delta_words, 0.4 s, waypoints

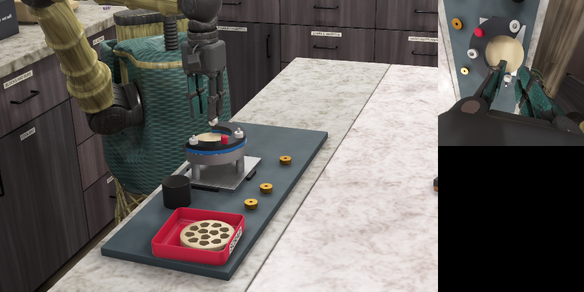R -52 526 1414, 0 100 0, -85 0 53, 28. Camera 1700, -2 40 92, 100 5 0

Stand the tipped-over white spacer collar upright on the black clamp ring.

R right 2 down 26 near 2 ccw 3
